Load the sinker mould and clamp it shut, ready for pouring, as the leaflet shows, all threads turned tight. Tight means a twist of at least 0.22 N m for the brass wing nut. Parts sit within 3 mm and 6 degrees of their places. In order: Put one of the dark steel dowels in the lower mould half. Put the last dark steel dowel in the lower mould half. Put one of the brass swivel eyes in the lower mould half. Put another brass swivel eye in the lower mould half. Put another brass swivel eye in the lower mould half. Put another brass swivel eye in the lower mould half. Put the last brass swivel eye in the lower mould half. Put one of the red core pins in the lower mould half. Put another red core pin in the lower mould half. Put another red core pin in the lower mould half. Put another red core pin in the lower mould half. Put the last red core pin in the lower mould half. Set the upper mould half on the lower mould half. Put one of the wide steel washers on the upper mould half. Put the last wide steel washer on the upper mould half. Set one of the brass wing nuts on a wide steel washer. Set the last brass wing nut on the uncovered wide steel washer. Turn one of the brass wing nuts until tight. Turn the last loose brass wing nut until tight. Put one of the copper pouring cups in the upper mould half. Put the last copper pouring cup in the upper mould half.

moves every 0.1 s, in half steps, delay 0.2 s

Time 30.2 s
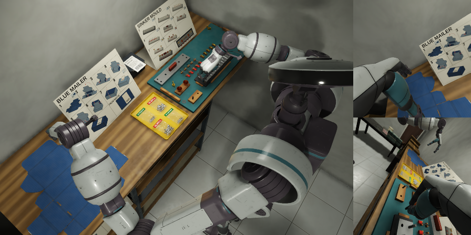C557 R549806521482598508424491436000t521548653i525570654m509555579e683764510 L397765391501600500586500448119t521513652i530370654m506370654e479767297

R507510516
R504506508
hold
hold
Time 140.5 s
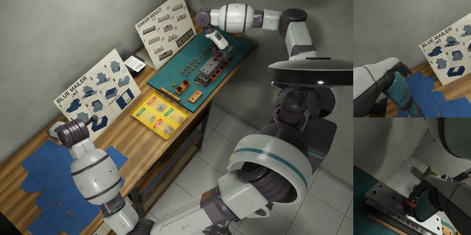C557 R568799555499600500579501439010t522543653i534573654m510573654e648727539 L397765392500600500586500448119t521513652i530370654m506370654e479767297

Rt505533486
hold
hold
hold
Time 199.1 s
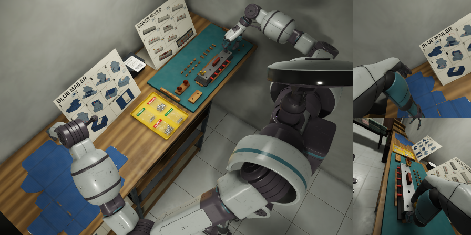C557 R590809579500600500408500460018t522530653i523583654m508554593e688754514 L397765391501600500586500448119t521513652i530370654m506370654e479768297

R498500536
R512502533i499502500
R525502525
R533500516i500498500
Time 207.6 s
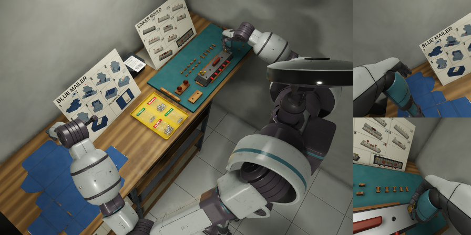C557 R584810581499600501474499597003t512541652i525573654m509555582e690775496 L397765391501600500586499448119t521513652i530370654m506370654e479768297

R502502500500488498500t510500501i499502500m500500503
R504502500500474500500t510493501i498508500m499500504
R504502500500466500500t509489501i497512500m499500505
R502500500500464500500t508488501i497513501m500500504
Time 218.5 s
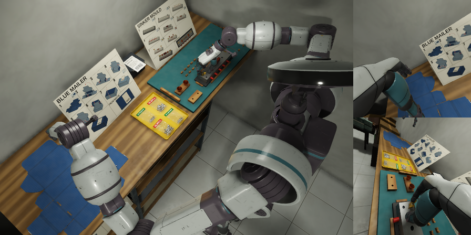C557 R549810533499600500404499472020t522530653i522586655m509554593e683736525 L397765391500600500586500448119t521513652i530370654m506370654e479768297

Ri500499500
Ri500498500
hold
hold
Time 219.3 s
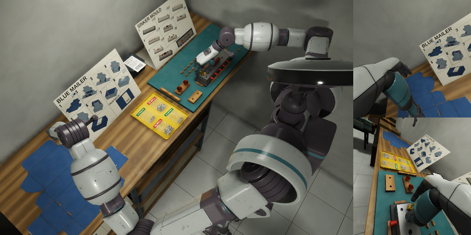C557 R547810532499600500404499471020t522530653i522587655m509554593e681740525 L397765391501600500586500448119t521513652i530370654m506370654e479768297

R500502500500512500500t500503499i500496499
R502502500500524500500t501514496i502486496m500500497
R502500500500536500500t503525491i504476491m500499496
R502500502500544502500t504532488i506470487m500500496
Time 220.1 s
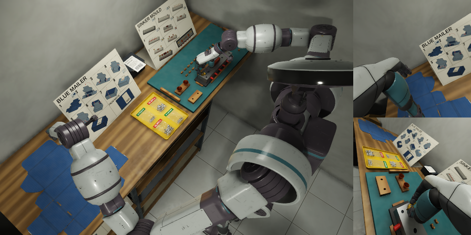C557 R547810532499600500400499501000t521543652i524573653m509554588e684736524 L397765391501600500586500448119t521513652i530370654m506370654e479768297

R500502500502548500500t505524491i504476491m500500496
R500502498502548502500t505523492i499478491m500500496
R500502496502548500500t507519494i497482493
R500502500500548498500t507516495i501486494m500501498
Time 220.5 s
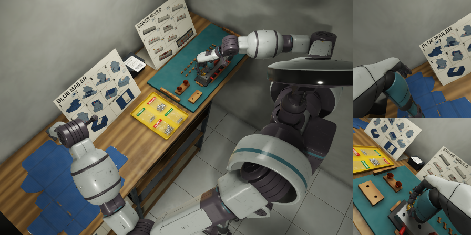C557 R547810533499600500407499536000t519543652i530571654m509554582e686745519 L397765392501600500586500448119t521513652i530370654m506370654e479768297

R500502500500548500500t508513497i502488496m500501498
R500502500502548500500t508511497i501491497
R500502500502548498500t508510498i500492498
R500502500500548498500i500493498
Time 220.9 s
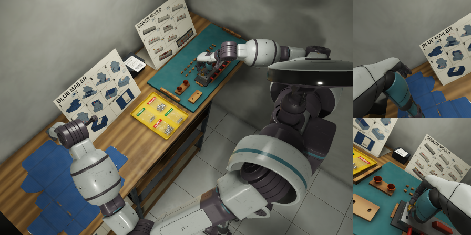C557 R547810532499600500425499566001t518542652i525572654m509555579e683761512 L397765391501600500586500448119t521513652i530370654m506370654e479768297

R500502500500548498500t509511498i500492498
R500502500502546498500t510510498i500493498
R500502500502530498500t510509498i500494498
Rt509507499i500496499
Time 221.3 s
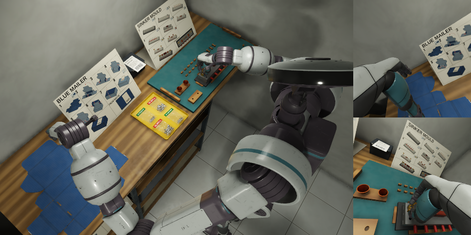C557 R547810532499600500453499588002t517542652i525572654m509555578e675775507 L397765391501600500586500448119t521513652i530370654m506370654e479768297

Rt508505499i499498499m500500501
Rt508504500i499498500m500500502
R500502500500504500500t507503500i499499500m500500504
R500502500500516500500m500499505
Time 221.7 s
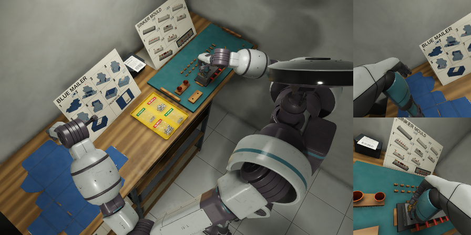C557 R547810532499600501464499593002t516541652i525573654m509555579e671779505 L397765391501600500586500448119t521513652i530370654m506370654e479768297

R502502500500526500500t507502500i499500500m500499505
R502502500500532498500m500500504
R502502500500534498500m500500503
R502502500500522498500t507502501m500500503
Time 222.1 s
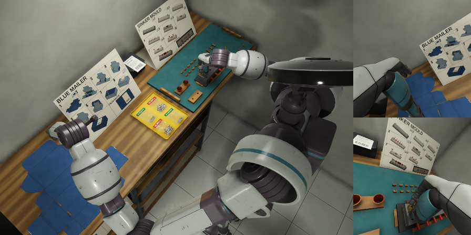C557 R547810532498600501473499596002t514541652i525573655m509554584e668782504 L397765391501600500586499448119t521513652i530370654m506370654e479768297

Ri499501500m500500503
Rt509501501
Rm500500502
R500500500500500500500i499501500
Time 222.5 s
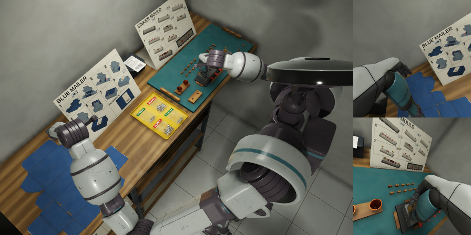C557 R546810532499600501487499599002t513541653i525572655m509554588e662787502 L397765391501600500586499448119t521513652i530370654m506370654e479768297

hold
hold
Rm500500501
R500500500500500500500
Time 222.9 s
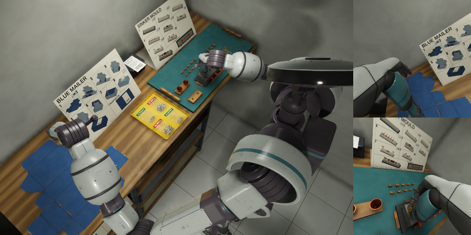C557 R547810532499600501486499599002t513541653i525573655m509554590e663787502 L397765392501600500586500448119t521513652i530370654m506370654e479768297

hold
hold
hold
R500500500500500500500t509502500i499500500
R502502500502490498500t509500500i499501500
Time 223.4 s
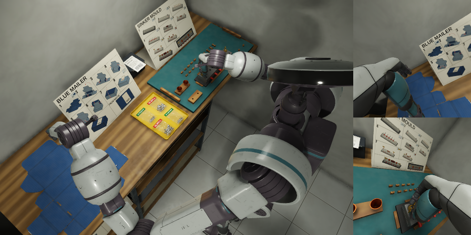C557 R546810532499600500485499599002t513541653i525573655m509554591e663787502 L397765391501600500586500448119t521513652i530370654m506370654e479768297

R504502500502478498500t508494501i498507501m500500501
R504502500500468500500t508489501i498514500m500500502
R504500500500466500500t506487501i497515500
R502498500500466500500t505490500i498512500
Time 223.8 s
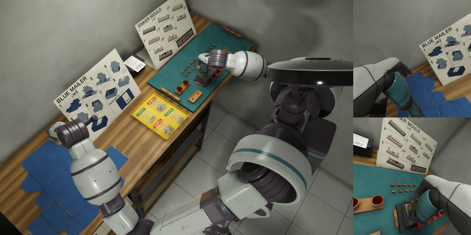C557 R547810532499600501473499596006t516538653i524575655m509554592e666784503 L397765391501600500586500448119t521513652i530370654m506370654e479768297

R498496500500468500500i499505500
R500484500500480502500t501499500i500501500
R496474498498492502500i500499500
R480476491498492500500t499501500e485492515
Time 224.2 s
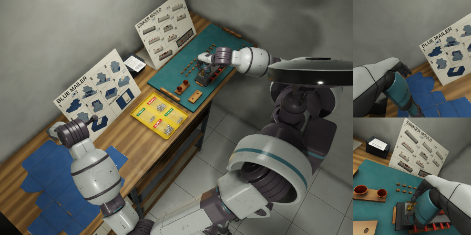C557 R547810532500600502451499587025t522527653i522589655m509554593e674776506 L397765391500600500586500448119t521513652i530370654m506370654e479768297

R457484482500484500500e467498518
R433496470500470500500
R416506461500460500500
R416516459500458500500
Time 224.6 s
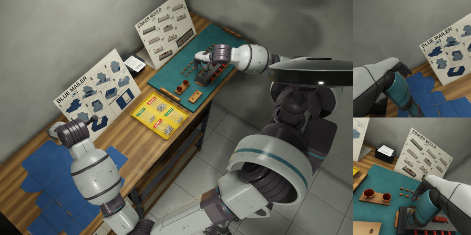C557 R541805530499600501443498582024t521527653i522589655m509554593e671774510 L397765391500600500586500448119t521513652i530370654m506370654e479767297

R426522464498464502500
R453528477498478502500
R479532489
R494524498500498502500
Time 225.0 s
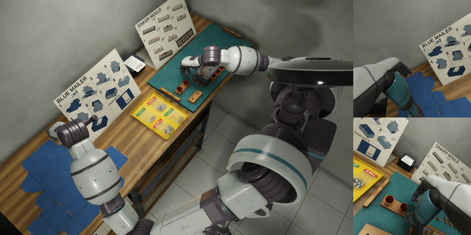C557 R524809522500600501422499563024t521527653i522589655m509554593e659777512 L397765391501600500586499448119t521513652i530370654m506370654e479767297

R498512498
hold
hold
hold
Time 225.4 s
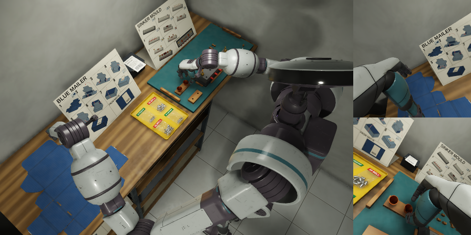C557 R523813521500600501421499562024t521527653i522589655m509554593e657780511 L397765391500600500586500448119t521513652i530370654m506370654e479767297

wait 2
R500506500500498500500
R500512500
R500524500
R500530500
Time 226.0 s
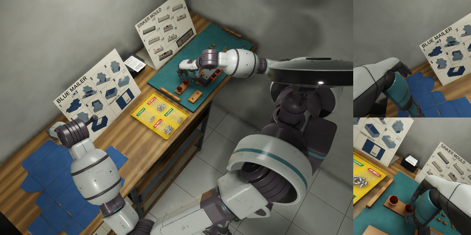C557 R523813521499600501421499561024t521527653i522589655m509554593e658780510 L397765391501600500586500448119t521513652i530370654m506370654e479767297

R500522500
hold
hold
hold
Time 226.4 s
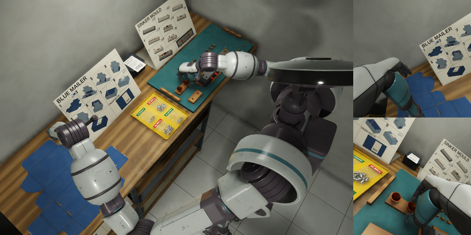C557 R523819521500600501421499561024t521527653i522589655m509554593e658781509 L397765391501600500586499448119t521513652i530370654m506370654e479767297

Rt500501500i500498500
Rt500504500i500495500
Rt500504500
Rt500504500i501495500
Rt500504500i501495500
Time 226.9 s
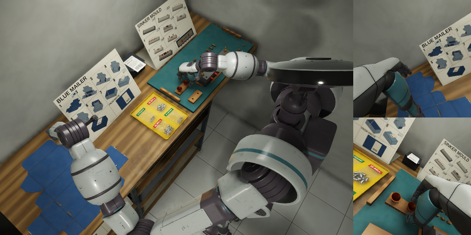C557 R523818521499600501421499561020t521530653i522585655m509554593e658781509 L397765391501600500586500448119t521513652i530370654m506370654e479767297

Rt500504500i501495500
Rt500504500i500495500
Rt500499500i500495500
Rt500503499i500497499m500500499
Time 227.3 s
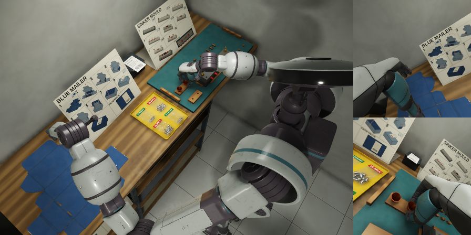C557 R523818521499600501421499561013t521534653i523580655m509554593e658781509 L397765391501600500586500448119t521513652i530370654m506370654e479767297

Rt501508498i501493498m500500496
Rt501513497i501491497
Rm500500496
Ri502489497m500500496
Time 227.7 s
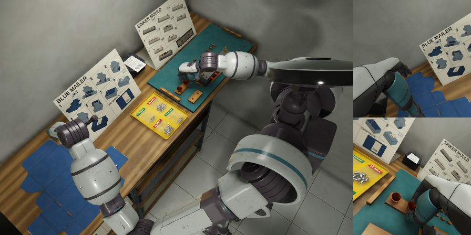C557 R523818521499600501421499561011t522535653i523578655m509554590e658781509 L397765391501600500586500448119t521513652i530370654m506370654e479767297

Rt501511498m500500496
Rm500500496
R500498500m500500496
R500486500
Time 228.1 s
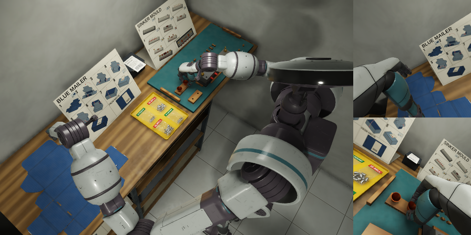C557 R523818521499600501421499561010t521536653i524578655m509555585e658781509 L397765391501600500586500448119t521513652i530370654m506370654e479767297

R500472500m500500496
R504454502
R510442509
R523436519m500501499
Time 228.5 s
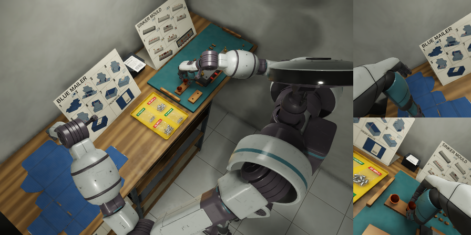C557 R523814521499600501421499561010t521536653i524578655m509555580e658780510 L397765391501600500586500448119t521513652i530370654m506370654e479767297

R540438534
R559458549
R575478562
R581490566
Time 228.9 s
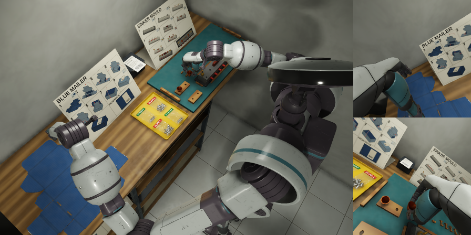C557 R529801526499600501421499561011t521536653i524578655m509556579e662773515 L397765391501600500586500448119t521513652i530370654m506370654e479767297

R579492566
R577492564e573466480
R579494566e566494463
R582496569e562496461
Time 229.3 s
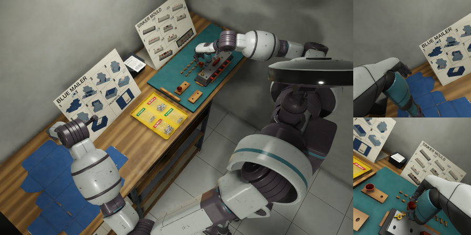C557 R546799540499600501421499561011t521536653i524578655m509556579e680757517 L397765392500600500586500448119t521513652i530370654m506370654e479767297

R582492571e560488465
R582496569
R581498566
R571508560
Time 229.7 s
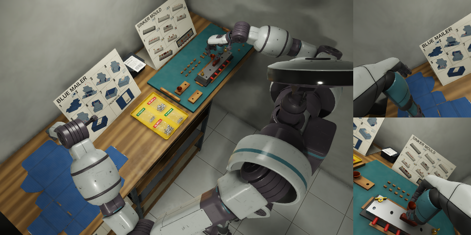C557 R563797555499600501421499561011t521536653i524578655m509556579e694755509 L397765391501600500586500448119t521513652i530370654m506370654e479768297

R557524549
R536534532
R517536515
R504526504
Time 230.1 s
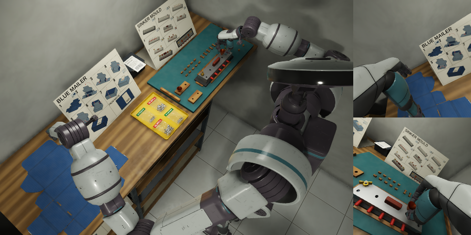C557 R578800567499600501421499561011t521536653i524578655m509556579e701756502 L397765391501600500586500448119t521513652i530370654m506370654e479768297

R500514500500500500500
R500504500t502511497
hold
hold
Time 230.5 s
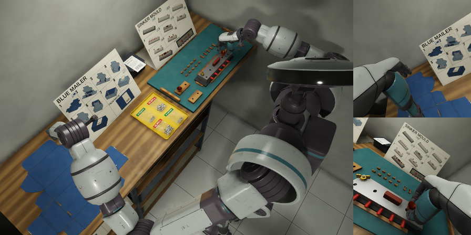C557 R579805568499600500421499561011t521536653i524578655m509556579e702758500 L397765391501600500586500448119t521513652i530370654m506370654e479768297

hold
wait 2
R498502498
R498506498
R498510500
